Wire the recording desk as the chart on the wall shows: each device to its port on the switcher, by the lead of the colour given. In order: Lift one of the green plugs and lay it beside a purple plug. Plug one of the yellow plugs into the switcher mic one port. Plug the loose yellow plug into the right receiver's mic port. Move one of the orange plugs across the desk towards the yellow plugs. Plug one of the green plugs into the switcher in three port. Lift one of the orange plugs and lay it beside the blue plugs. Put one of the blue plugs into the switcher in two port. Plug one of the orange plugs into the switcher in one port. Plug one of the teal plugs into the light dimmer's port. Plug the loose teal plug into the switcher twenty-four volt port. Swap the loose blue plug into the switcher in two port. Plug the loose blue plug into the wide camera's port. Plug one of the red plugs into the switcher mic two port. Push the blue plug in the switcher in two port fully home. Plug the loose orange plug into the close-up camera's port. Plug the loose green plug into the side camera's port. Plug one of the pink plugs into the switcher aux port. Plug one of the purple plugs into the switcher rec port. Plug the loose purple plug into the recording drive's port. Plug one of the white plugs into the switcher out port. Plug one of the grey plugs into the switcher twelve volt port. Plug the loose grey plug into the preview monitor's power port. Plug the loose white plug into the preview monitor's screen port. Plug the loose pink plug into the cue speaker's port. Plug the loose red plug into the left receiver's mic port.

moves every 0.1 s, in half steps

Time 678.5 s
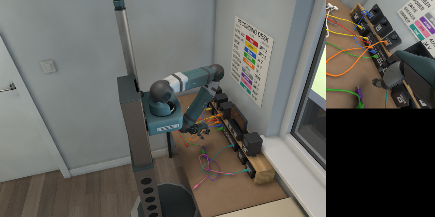C537 R542783540529596504576474560017t515525624i515569625m506543574e555670545

R497500470516530518500
R497502470517530516500
R497502470515530516500
R495504470515530516500
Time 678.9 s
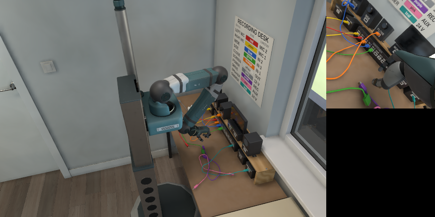C537 R540783535520597510588478542017t515525624i515569625m506543574e558671538

R495504470515532514500
R497506470515532514500
R497506470515532514500
R495508470515532514500
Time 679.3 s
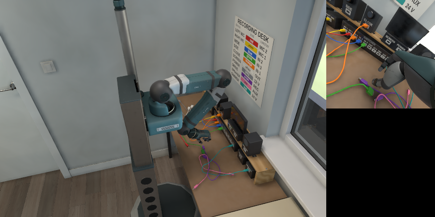C537 R539784529512598518597485518017t515525624i515569625m506543574e561672530

R495508470516534512500
R495510470516534512500
R497512470516532512500
R496520472514532510500
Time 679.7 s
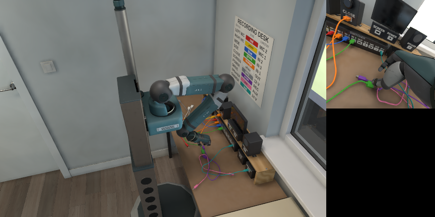C537 R538787523508596528599494489017t515525624i515569625m506543574e564674522

R494526474514530510500
R496534483509520506500
R500536492
R500524498
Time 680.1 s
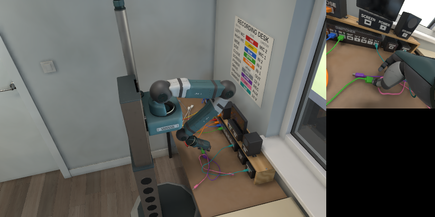C537 R537793519509594533597500475017t515525624i515569625m506543574e564681516

hold
hold
hold
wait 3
R501492506494490501500
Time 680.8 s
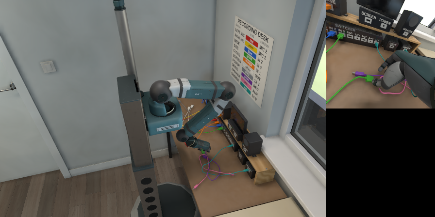C537 R537794519509594533597500475017t515525624i515569625m506543574e564682516

R503486513487480501500
R506482518484474500500
R508482520482470500500
R506484520482468500500
